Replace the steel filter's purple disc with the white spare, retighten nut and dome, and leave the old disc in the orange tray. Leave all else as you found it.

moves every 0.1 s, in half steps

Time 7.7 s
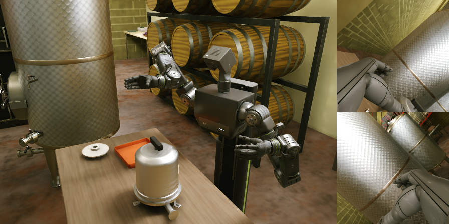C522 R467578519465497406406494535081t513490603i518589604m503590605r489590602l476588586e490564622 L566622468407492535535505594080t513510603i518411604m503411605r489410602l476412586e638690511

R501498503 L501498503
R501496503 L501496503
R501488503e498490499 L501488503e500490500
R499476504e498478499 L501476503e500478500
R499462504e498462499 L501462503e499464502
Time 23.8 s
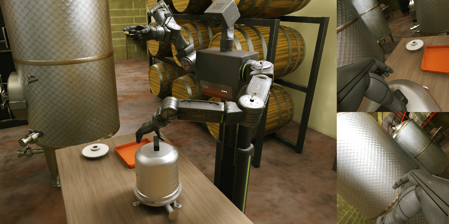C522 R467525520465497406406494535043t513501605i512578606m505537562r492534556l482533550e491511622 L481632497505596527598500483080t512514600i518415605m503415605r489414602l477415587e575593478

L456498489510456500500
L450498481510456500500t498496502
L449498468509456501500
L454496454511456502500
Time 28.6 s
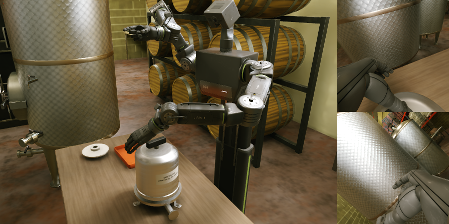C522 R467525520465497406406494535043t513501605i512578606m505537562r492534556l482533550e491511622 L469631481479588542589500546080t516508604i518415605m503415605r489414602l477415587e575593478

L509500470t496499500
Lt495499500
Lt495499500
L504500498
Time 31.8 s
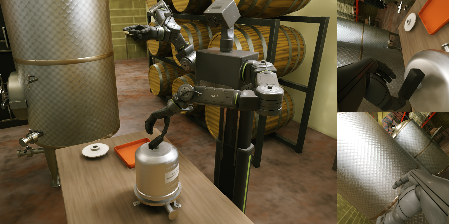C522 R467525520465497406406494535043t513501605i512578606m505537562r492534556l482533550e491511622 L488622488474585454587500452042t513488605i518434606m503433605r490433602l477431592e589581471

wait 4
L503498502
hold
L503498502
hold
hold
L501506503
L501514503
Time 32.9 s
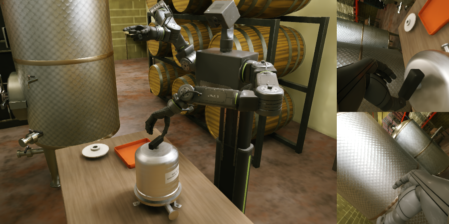C522 R467525520465497406406494535043t513501605i512578606m505537562r492534556l482533550e491511622 L488622488474585453587500451042t513488605i518434606m503433605r490433602l477431592e589581471

L499526504
L501534503
L501540503
L502540504
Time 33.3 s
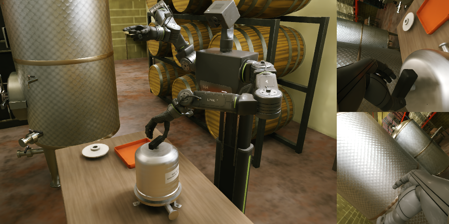C522 R467525520465497406406494535043t513501605i512578606m505537562r492534556l482533550e491511622 L488627488474585454588500452042t513488605i518434606m503433605r490433602l477431592e589584471

L502536504e499512502
L503530502e499510502
L502518501
hold
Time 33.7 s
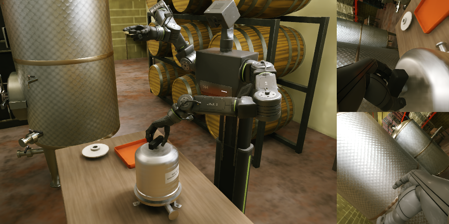C522 R467525520465497406406494535043t513501605i512578606m505537562r492534556l482533550e491511622 L488632489474585453587500452042t513488605i518434606m503433605r490433602l477431592e589586472

hold
Lt500497500i500503500m500503500r500503500l500502500
Lt500491500i500509500m500508500r500508500l500507500
Lt500488500i500513500m500512500r500512500l500511500
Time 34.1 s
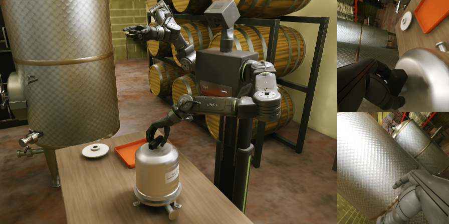C522 R467525520465497406406494535043t513501605i512578606m505537562r492534556l482533550e491511622 L488632489474585453587500452032t513483605i518439606m503438605r490437602l476435592e589586472

Lt500488500i500513500m500512500r500512500l500511500
Lt500490500i500507500m500510500r500511500l500511500
Lt500497500i500502499m500501500r500506500l500506500
Lt500494498i500507498m500502499r500502499l501506500
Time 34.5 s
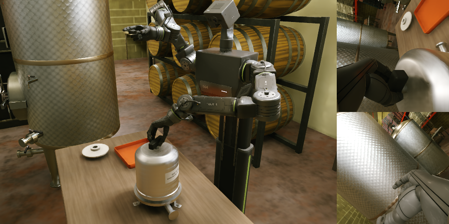C522 R467525520465497406406494535043t513501605i512578606m505537562r492534556l482533550e491511622 L488632489474585453587500451019t513477605i518445606m503445606r489446603l476447592e589586472

Lt502479492i499513495m500505497r500505498
Lt504468485i499519493m500509496r501506498
Lt504466483i499521492m500510496
L503498502502498501500t504466483i499522491m501511496r501506498l500502500
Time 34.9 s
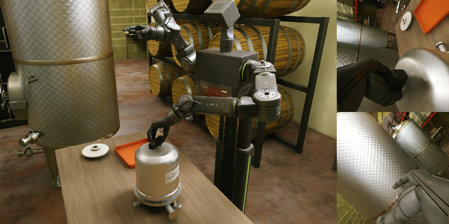C522 R467525520465497406406494535043t513501605i512578606m505537562r492534556l482533550e491511622 L488632489474585453587500451016t513475604i520446606m503446605r490446603l477450592e589586472

L502498501502488501500
L501498503500478500500
L501498503500466500500t504467483
L501498503500456500500t504468484i497520492m500510496
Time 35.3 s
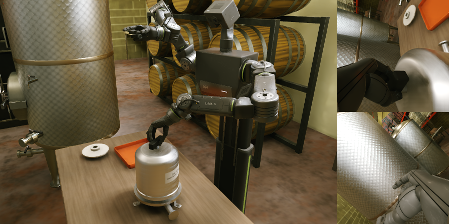C522 R467525520465497406406494535043t513501605i512578606m505537562r492534556l482533550e491511622 L488632489480585451593500462016t512475604i520448606m504446605r490445603l477451592e587587472

L501498503500450500500t505469486i497518493
L499496502500448500500t505471487m500509497r500506498
L499492502500450500500t505471487i495516494
L500484500500454500500t505472488i497515494m500508497e458498515
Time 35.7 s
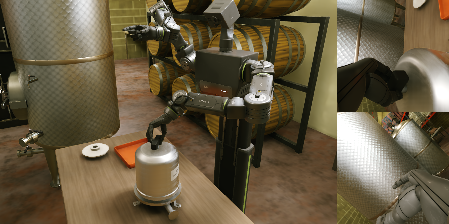C522 R467525520465497406406494535043t513501605i512578606m505537562r492534556l482533550e491511622 L488632489494585448599500489016t513476605i518447606m504446605r490446602l477452592e581590475

L501480503500460500500t504473489r500505498e460478512
L501474503499468502500t503474489i499516494m500507497e464466510
L502478504499478502500t500475489i499518493r500502499e474468506
L501484506t499473489i499519493m500507497e485482504
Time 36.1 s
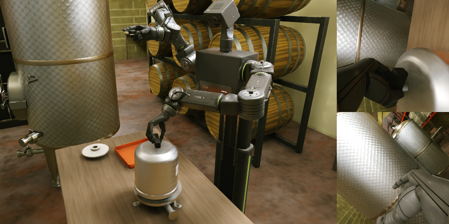C522 R467525520465497406406494535043t513501605i512578606m505537562r492534556l482533550e491511622 L488630488503585448600500506016t516475604i518446606m504447605r489448601l477452592e576586476

L501486506t499472487i499520492m500508496
hold
hold
hold
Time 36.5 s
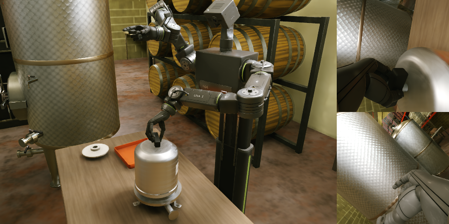C522 R467525520465497406406494535043t513501605i512578606m505537562r492534556l482533550e491511622 L487629489504585448600500507016t516475604i519446606m504447605r489447602l477452592e575585476

L503488502
L503478502498502499500e499474497
L505454503500508500500e505446493
Re497502498 L505430503500516500500e510420492
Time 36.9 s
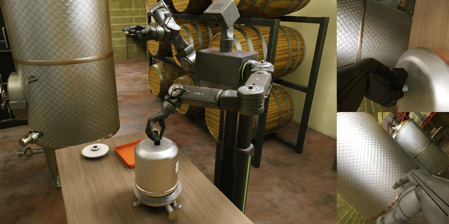C522 R467525520465497406406494535043t513501605i512578606m505537562r492534556l482533550e491511622 L488625489503585447600500505016t516475604i519446606m504447605r489447602l477452592e575582476

L505404503500524500500t498471487i498521492r501503499e521416490
L506386502500530500500e531420490
L507376505499536502500e534430492
L508372503499538502500e539438493
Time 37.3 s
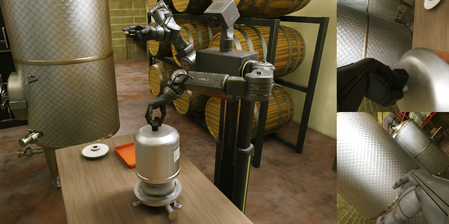C522 R467525520466497406406494535043t513501605i512578606m505537562r492534556l482533550e491511622 L488609489494585448599500488016t514475604i521447606m504446605r490446602l477452592e580569474

L509372501499538502500t499472488i496519493r500503499e537442496
L513378495500536500500e535462495
L531398480500530500500t499474489i495518493m500508497e548480490
L552422463500526500500e566492485
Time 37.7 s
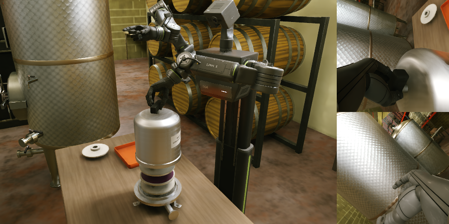C522 R467525520466497406406494535043t513501605i512578606m505537562r492534556l482533550e491511622 L490591487484585450595500469016t514475604i518447606m504446605r490446602l477452592e586562473

L578452439500518500500t499476490i497517493m500507497e593502481
L599472422500514500500i500517494e612512482
L611488412500510500500r500501500e623518487
L618494406500508500500t499475490
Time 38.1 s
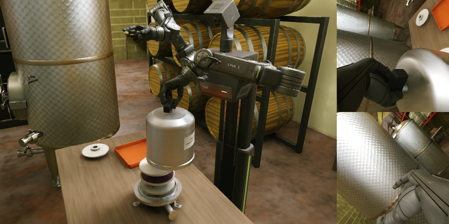C522 R467525520466497406406494535043t513501605i512578606m505537562r492534556l482533550e491511622 L504587474479585451592500461016t514475604i518447606m504446605r490446602l477452592e603563470

L618496406500508500500
L615498407500508500500
L608510414500508500500i499518493m500508497r501503499
L600528421498506499500
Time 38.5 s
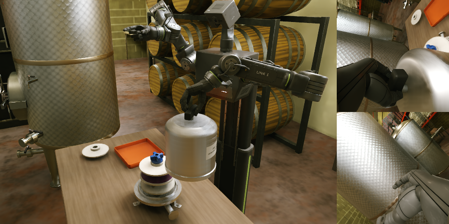C522 R467525519466497406406494535043t513501605i512578606m505537562r492534556l482533550e491511622 L522588459476585453590501457016t513475604i518447606m504446606r490446602l477452592e622568471

L586560435498506499500
L572588445498506499500
L560612454e552532519
L554624460500506500500e546530517
